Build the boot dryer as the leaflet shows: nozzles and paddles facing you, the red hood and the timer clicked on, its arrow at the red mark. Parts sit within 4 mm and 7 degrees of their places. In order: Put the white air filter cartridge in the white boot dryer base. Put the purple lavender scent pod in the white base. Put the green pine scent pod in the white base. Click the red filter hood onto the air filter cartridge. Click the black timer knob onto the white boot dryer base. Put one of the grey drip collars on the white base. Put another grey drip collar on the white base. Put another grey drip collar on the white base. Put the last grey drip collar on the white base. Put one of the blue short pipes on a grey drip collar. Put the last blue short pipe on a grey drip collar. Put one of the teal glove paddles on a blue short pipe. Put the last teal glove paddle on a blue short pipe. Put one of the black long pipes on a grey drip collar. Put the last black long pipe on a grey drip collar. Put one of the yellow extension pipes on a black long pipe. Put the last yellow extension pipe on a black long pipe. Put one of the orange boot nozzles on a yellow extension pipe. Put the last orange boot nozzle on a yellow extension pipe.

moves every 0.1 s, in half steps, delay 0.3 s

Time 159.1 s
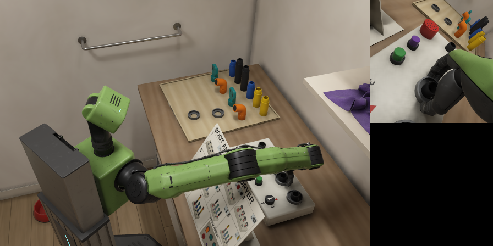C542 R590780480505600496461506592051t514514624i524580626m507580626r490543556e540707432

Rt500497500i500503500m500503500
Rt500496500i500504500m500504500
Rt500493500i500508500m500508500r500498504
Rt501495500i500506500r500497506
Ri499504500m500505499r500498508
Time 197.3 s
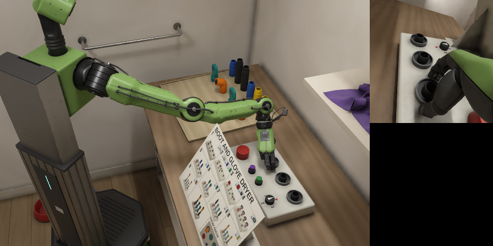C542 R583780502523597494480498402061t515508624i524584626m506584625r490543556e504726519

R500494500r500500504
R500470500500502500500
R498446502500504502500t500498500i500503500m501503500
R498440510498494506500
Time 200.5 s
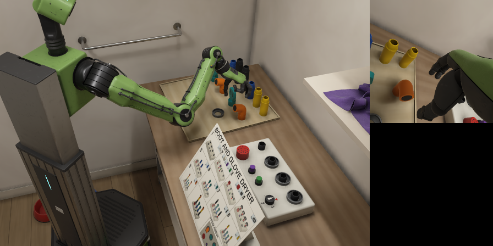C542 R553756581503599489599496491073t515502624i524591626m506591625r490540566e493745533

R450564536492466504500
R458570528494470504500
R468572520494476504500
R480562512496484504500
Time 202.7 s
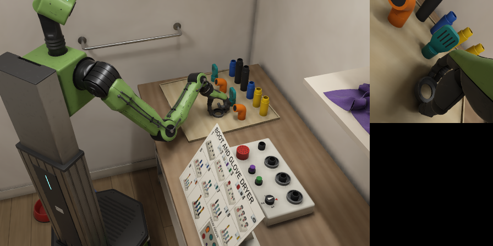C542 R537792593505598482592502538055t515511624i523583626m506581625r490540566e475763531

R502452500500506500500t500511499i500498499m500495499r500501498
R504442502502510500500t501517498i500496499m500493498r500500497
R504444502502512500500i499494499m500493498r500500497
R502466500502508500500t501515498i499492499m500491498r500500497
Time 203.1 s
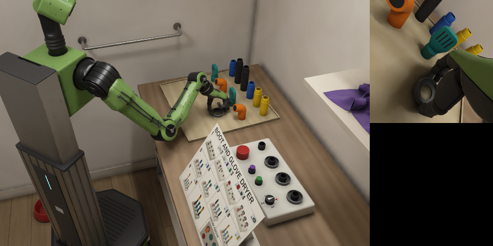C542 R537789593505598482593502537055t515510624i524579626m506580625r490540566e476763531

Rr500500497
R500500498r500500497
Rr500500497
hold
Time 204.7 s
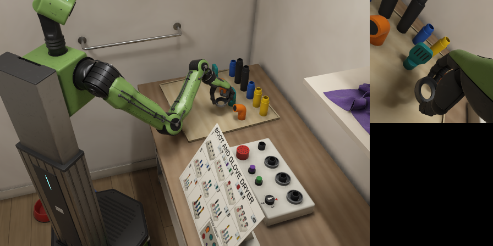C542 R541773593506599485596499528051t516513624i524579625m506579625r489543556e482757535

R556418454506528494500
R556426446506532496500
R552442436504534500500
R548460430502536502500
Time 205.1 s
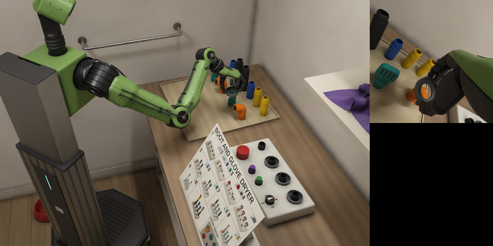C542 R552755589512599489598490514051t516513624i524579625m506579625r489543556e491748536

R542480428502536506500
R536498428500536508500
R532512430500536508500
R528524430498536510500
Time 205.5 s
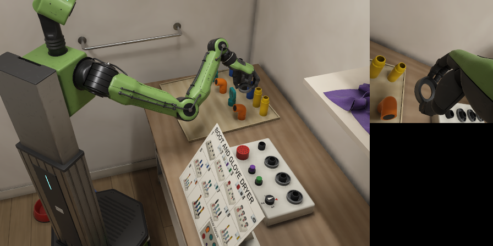C542 R564742575509599489599489488051t516513624i524579625m506579625r489543556e498737533

R522534428496534512500
R518542428496534512500
R514548426496536510500
R512552424494536510500
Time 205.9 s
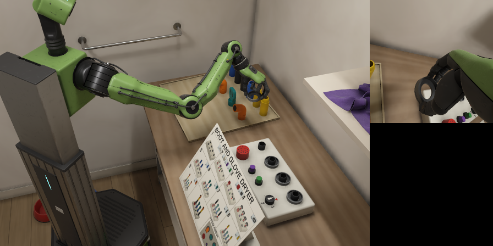C542 R571744560499599488592497461051t516513624i524579625m506579625r489543556e502731530

R510556422494536508500
R508556422494536506500
R506552426496532504500
R506546434496528500500
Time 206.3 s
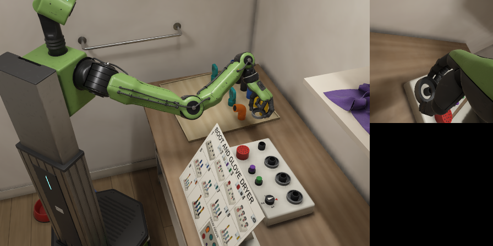C542 R574754544487598487578503438051t516513624i524579625m506579625r489543556e503729526

R506538452498520498500
R504532472498512498500
R502518488500506498500
R500506498
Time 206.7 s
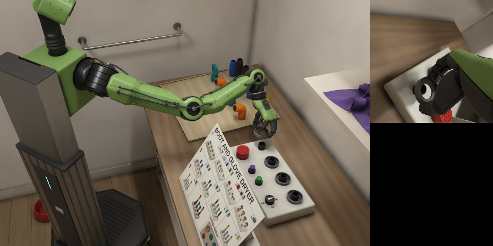C542 R576766528480597488560503420051t516513624i524579625m506579625r489543556e503728522

hold
hold
R500506500
R500510500
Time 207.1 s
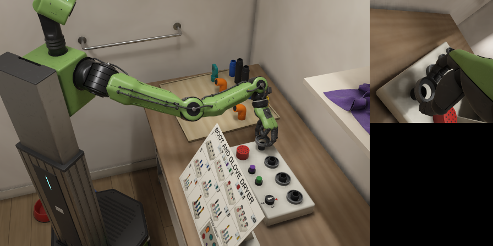C542 R577770524481598489555502417051t516513624i524579625m506579625r489543556e503728522

R500512500498498500500
R500512500
R500512500
R500512500500500500500
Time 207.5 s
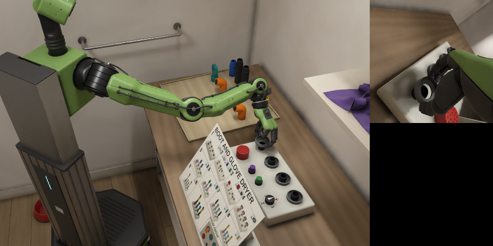C542 R577772524481597489556502417051t516513624i524579625m506579625r489543556e503729522

R500516502
R500522502
R500524500500498500500
R500522500
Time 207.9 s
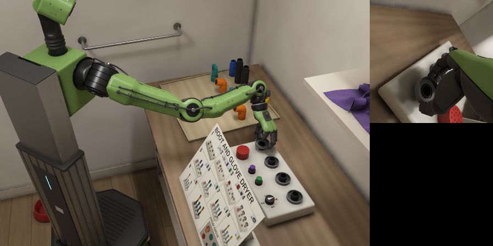C542 R577775524481597489556501417051t516513624i524579625m506579625r489543556e502730522

R500514502
hold
hold
Rt500508500i500496500m500496500
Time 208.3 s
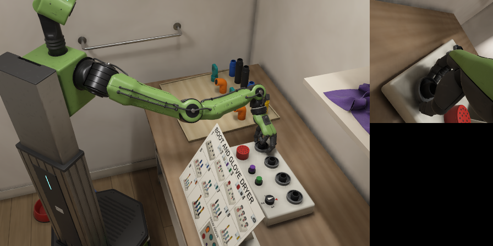C542 R577780524481598489557502418051t516513624i524579625m506579625r489543556e502731523

Rt500499500i499500500m500499500
Rt500499500i500502500m500501500
Rt500498500i500503500m500503500
Rt500497500i500504500m500504500
Rt500493500i500508500m500508500r500499502
Rt500495500i500509500m500506500r501498506
Ri501509500m500504500r501497507
Rr500499506
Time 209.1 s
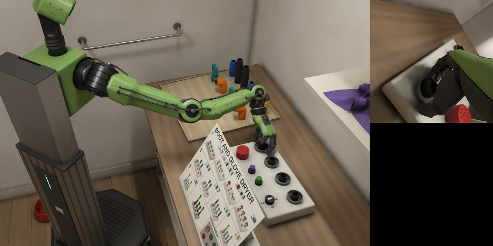C542 R577780524481598489557501418059t515509624i523582625m506583625r489543556e502732523

Ri501504500r500500504
R500488498r500500503
R500466498500502500500i500501500
R504446502500500500500i500498500
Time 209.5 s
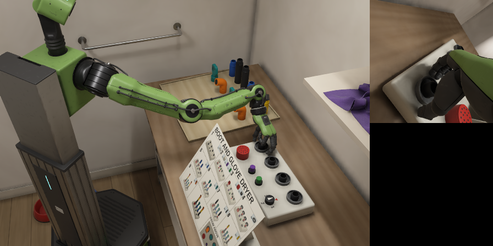C542 R577780524481598489557501418070t515505624i524591625m506589625r490540563e502732523

R510436508502492500500i500497500
R516438512502486498500t500506500i500494500m500495500
R518450514504486496500i500494500
R514468512502490494500i500494500m500495500
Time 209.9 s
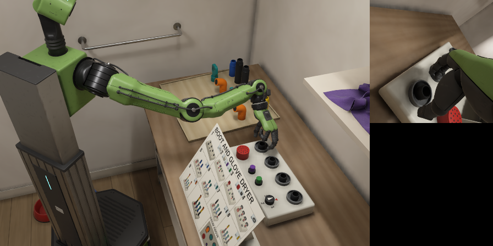C542 R578772524481598489558502418070t515505624i524591625m506589625r490540566e503730522

R508484506t500501500i500499500m500499500
Rt500505500i499497500m500497500r500500499
R500500500t500502500i500497500m500498500r500500501
Rt500504500i500497500m500497500r500501500
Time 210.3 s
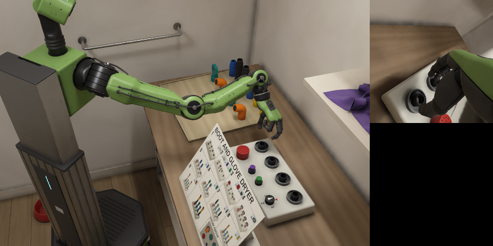C542 R581762527486598489565501424059t515510624i524584625m506583625r490540566e504726522

Rt499500500m500499500r500500501 B500500504
B500500516
Rt500499500m500501500 B500500533
R500498506500500500500 B500500549
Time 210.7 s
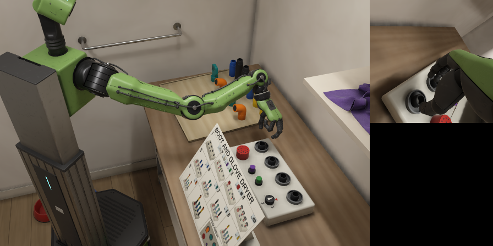C542 R581762527486598489565501424053t515513624i524582625m506581625r490541566e504726522

B500500560
R498500504 B500500566
B500500566
R498500500500498500500 B500500561
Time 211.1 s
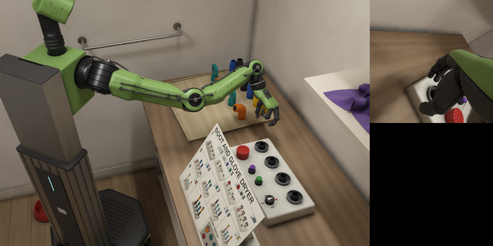C542 R581762550487598488573501432054t515513624i524581625m506581625r490540566e504726533

B500500552
R501498498500500500500 B500500539
B500500523
R501500496
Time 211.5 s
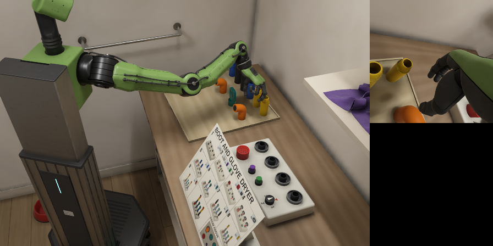C542 R573762589490598485585501448054t515513624i524581625m506582625r490540566e501726558

R502500494
hold
hold
hold
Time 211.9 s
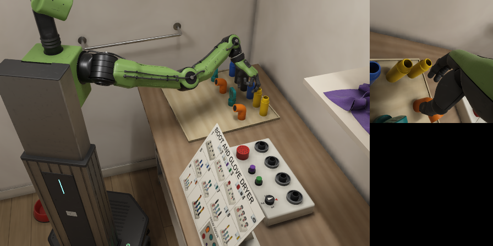C542 R569762600490598484588501453054t515513624i524581625m506582625r490540566e499726567

R506494517506494496500
R517488534511486494500
R524484548514478491500
R529484558516474487500
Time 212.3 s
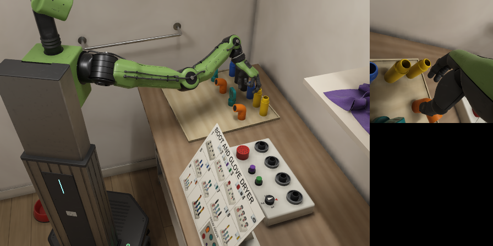C542 R570762599491598485588501453054t515513624i524581625m506582625r490540566e499726567

R529490565516470487500
R523500567514470486500
R517514562511472487500
R509528555508476490500
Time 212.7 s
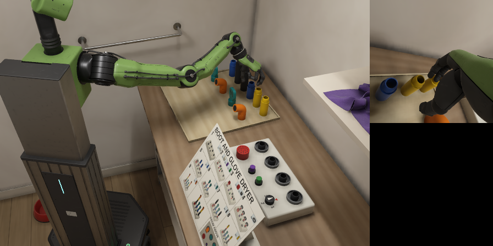C542 R576759611500600494595498469054t515513624i524581625m506582625r490540566e499725570

R503536537504484495500
R499534519503492497500
R499522508501496498500
hold
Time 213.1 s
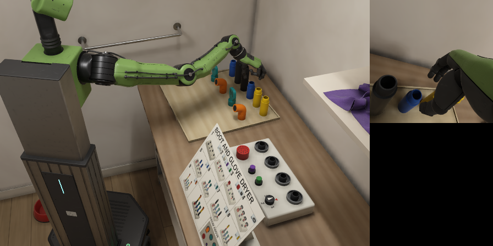C542 R579763624508600503599492488054t515513624i524581625m506582625r490540566e497725574

hold
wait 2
R502518501500500500500
R502536501500498500500t500504500i500496500m500496500
R502546501500496500500t500505500i500495500m500495500
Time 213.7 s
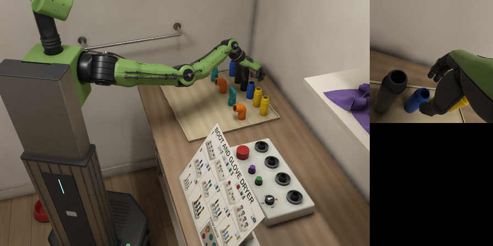C542 R579767625509600503599491490054t515513624i524581625m506582625r490540566e496727575

R500546500500496500500t500505500i500495500m500495500
R498536499500496500500t500504500i500495500m500495500
R500524500t500504500i500495500m500495500
R500512500500498500500t500504500i500495500m500495500
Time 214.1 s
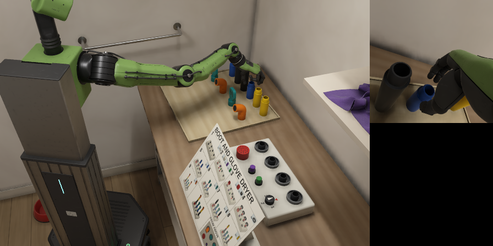C542 R579773625509600504599492492048t515516624i524578625m506578625r490540566e495728575

Rt500504500i500496500m500495500
Rt500504500i500495500m500495500
Rt500499500i500498500m500495500
Rt500507499i499497500m500497499r500500499
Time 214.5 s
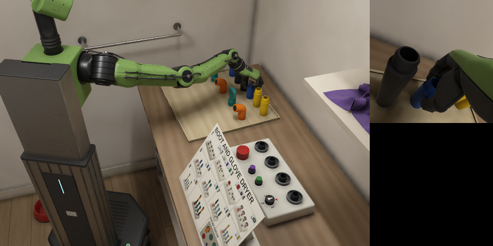C542 R579780625508600504599492494037t515520624i524572625m506572625r490540566e494729576

Rt502524493i499490497m500491496r500500497
R500494500t504539486i498483495m499484493
R496470500502506501500t504541483i498481493m499482492r500500497
R491442501503512499500t504540483i497479493m499480491r500500497
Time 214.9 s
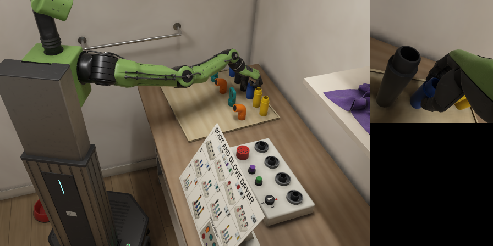C542 R579779625508600504600492494033t515521625i524569625m506568626r490540566e494729576

R485434499504516500500i497478493r500500497
R479442498504518500500r500500497
R485466499r500501497
hold
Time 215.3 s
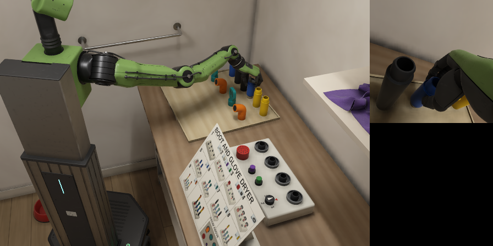C542 R579773625509600504599492490029t516525624i524569625m506568625r490540562e495729575

Rr500501498
hold
R498498499r500501498
R498490499e500490500
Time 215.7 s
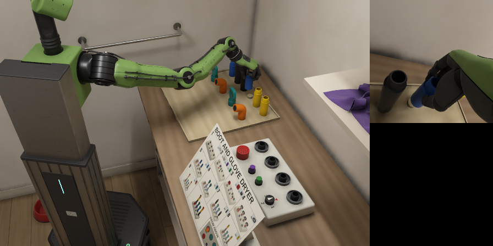C542 R576765625510599506598492482028t516525624i525568625m506568625r490541559e495729573

R500474500e500474500
R500458500e500460500
R498448499e502454501
R498446499e502454501
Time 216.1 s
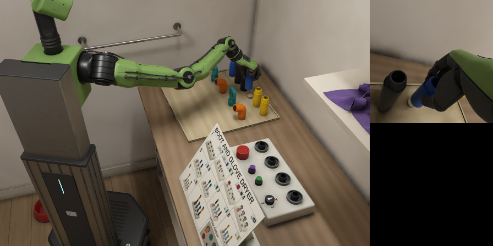C542 R576765625509599506598492482028t516525624i525568625m506568625r490542556e495728573

R500454500e500456500
R500458500e499458502
R499466502e499462502
R497480501e498472499
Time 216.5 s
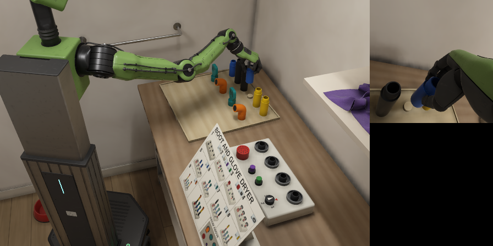C542 R576754625510599506598492482028t516525624i525568625m506568625r490542556e496719573

hold
hold
hold
hold
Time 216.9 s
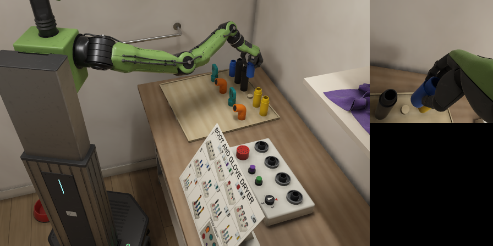C542 R576747625509599506598492482028t516525624i525568625m506568625r490542556e495711573

hold
R500498500 B500500496
B500500485
B500500470
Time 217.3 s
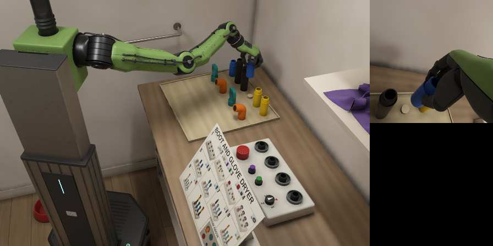C542 R576747625509599506598492482028t516525624i525568625m506568625r490542556e495711573

R502498494500502500500 B500500456
B500500445
R503498497 B500500437
B500500431
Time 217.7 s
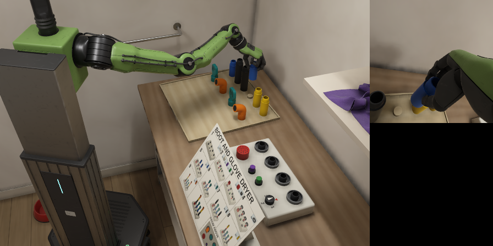C542 R580747617510599505597492478028t516525624i525568625m506568625r490542556e497711568

Ri496478492m500480492r500501499 B500500428
R498500500 B500500429
B500500432
B500500439
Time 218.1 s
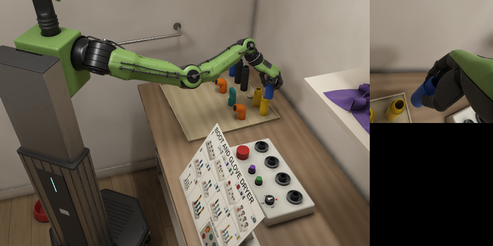C542 R593747577511599503591492459028t516525624i525568625m506568625r490542556e502710545

B500500448
R498498504 B500500460
B500500474
R499498504 B500500489
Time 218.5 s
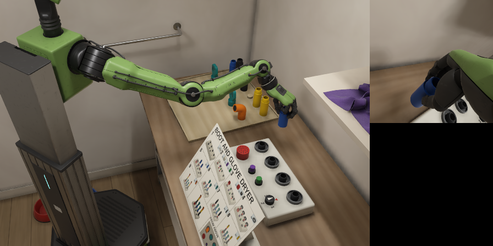C542 R597747532511599501581492441028t516525624i525568625m506568625r490543555e502710520

R499498506
hold
hold
R500500498
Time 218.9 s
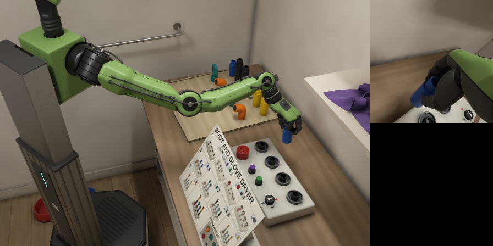C542 R597747513511599501575492435028t516525624i525568625m506568625r490543555e501710509

R500500498500500500500
hold
hold
R499494478498506500500
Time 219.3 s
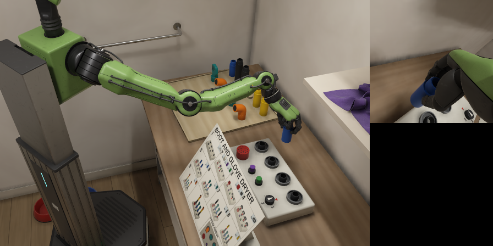C542 R597747514511599500575492435028t516525624i525568625m506568625r490543555e501710509

R499488454498512498500
R499484431498518498500
R496486422498524500500
R490492423500528500500
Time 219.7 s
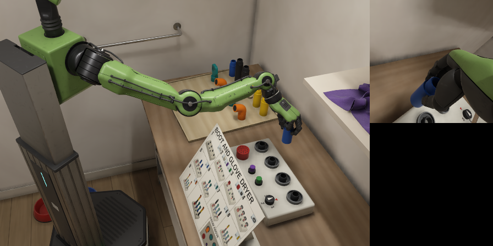C542 R597746511511599499573491433028t516525624i525568625m506568625r490543555e501710509

R485502429502530500500
R480518438502530502500
R475532445503530504500
R479544455501524504500
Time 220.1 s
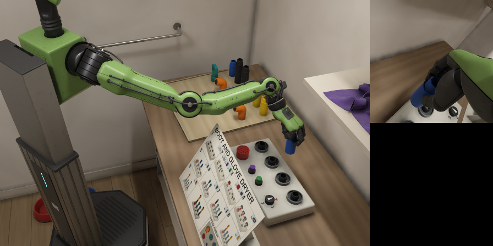C542 R595744494511599497560491420028t516525624i525568625m506568625r490543555e501707503

R482546464500514502500
R489542480498506500500
R494534491
R497518496500500500500
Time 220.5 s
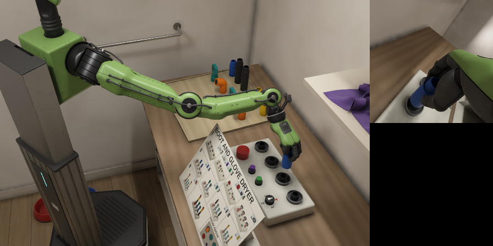C542 R591752483509600497543493410028t516525624i525568625m506568625r490543555e501706500

R498504500
Rt505540483i495477492
hold
R500500500
